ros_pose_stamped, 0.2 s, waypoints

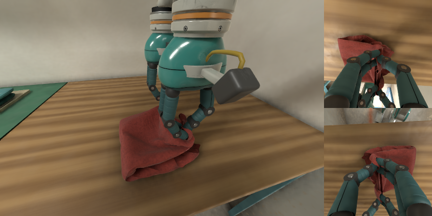R 345 -12 104, 0 0 -100, -37 93 0, 0, tips 0 -9 145, 12 2 146, -12 3 146. L 461 36 105, 0 0 -100, 38 -93 -1, 0, tips 0 5 144, 12 -4 146, -12 -3 146. Base. Head 7 36. Camera 195 10 255, 81 10 -58, 12 -99 0
right_pose: {position: {x: 0.3448, y: -0.0120, z: 0.1035}, orientation: {x: -0.188, y: 0.982, z: 0.000, w: 0.000}}
right_gripper: {position: 0.0000}
right_thumb: {thumb_x: 0.0000, thumb_y: -0.0086, thumb_z: 0.1453}
right_index: {index_x: 0.0115, index_y: 0.0023, index_z: 0.1459}
right_middle: {middle_x: -0.0115, middle_y: 0.0031, middle_z: 0.1462}
left_pose: {position: {x: 0.4606, y: 0.0361, z: 0.1051}, orientation: {x: -0.981, y: -0.192, z: 0.001, w: 0.003}}
left_gripper: {position: 0.0000}
left_thumb: {thumb_x: 0.0000, thumb_y: 0.0049, thumb_z: 0.1445}
left_index: {index_x: 0.0115, index_y: -0.0036, index_z: 0.1461}
left_middle: {middle_x: -0.0115, middle_y: -0.0032, middle_z: 0.1460}
base: {forward: 0.0000, left: 0.0000, turn_left: 0.000}
head: {pan: 0.119, tilt: 0.621}

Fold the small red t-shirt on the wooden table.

right_pose: {position: {x: 0.3479, y: -0.0207, z: 0.0885}, orientation: {x: -0.188, y: 0.982, z: -0.001, w: 0.001}}
right_thumb: {thumb_x: 0.0000, thumb_y: 0.0185, thumb_z: 0.1285}
right_index: {index_x: 0.0115, index_y: -0.0168, index_z: 0.1346}
right_middle: {middle_x: -0.0115, middle_y: -0.0175, middle_z: 0.1346}
left_pose: {position: {x: 0.4638, y: 0.0264, z: 0.0901}, orientation: {x: -0.982, y: -0.191, z: 0.000, w: 0.002}}
left_gripper: {position: 0.0002}
left_thumb: {thumb_x: 0.0000, thumb_y: -0.0202, thumb_z: 0.1283}
left_index: {index_x: 0.0115, index_y: 0.0164, index_z: 0.1343}
left_middle: {middle_x: -0.0115, middle_y: 0.0166, middle_z: 0.1349}
base: {forward: 0.0000, left: -0.0001, turn_left: -0.001}
head: {pan: 0.117, tilt: 0.621}
